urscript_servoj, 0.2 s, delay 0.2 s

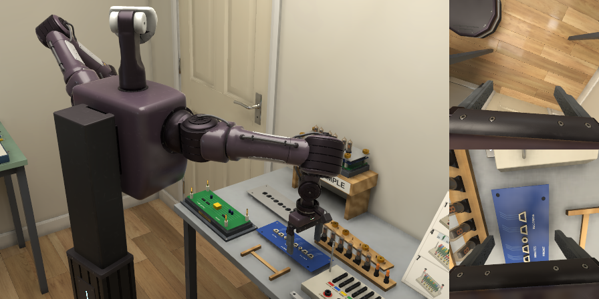R joints 94 72 -125 106 -60 -7 47, 391 -372 846, 0 0 -100, -96 27 0, 108. L joints -12 127 -28 110 -40 21 115, 344 508 966, 0 0 -100, 0 100 0, 110. Torso joints 777. Base. Camera -716 -944 1741, 70 57 -42, 63 -77 1
servoj([1.6477, 1.2543, -2.1781, 1.8421, -1.0455, -0.1174, 0.8229]) # right
rq_move(4) # right
servoj([-0.2045, 2.2143, -0.4845, 1.9252, -0.6964, 0.3721, 2.0000]) # left
rq_move(0) # left
set_torso([0.777])
set_base([0.000, 0.000, 0.0000])

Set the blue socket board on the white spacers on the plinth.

servoj([1.5460, 1.2321, -2.1273, 1.8006, -1.0019, -0.1381, 0.8047]) # right
servoj([-0.1980, 2.2185, -0.4875, 1.9274, -0.6978, 0.3763, 2.0001]) # left
set_torso([0.775])
set_base([0.000, 0.000, 0.0002])
